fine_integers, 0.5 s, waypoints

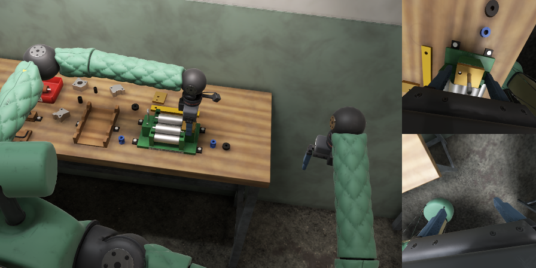R 510 -714 235, 0 0 -100, 0 -100 0, 110. L 697 -252 87, 0 0 -100, -99 -13 0, 76. Base. Camera -305 -482 1228, 64 12 -76, 25 -97 6
50990,-71433,23529,-31411,7,31,11000,69684,-25239,8719,-23584,20725,36,7592,0,0,0

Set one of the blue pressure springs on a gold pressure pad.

51011,-71445,23515,-31408,6,54,11000,69626,-25535,10181,-23592,20725,77,4192,0,-2,0
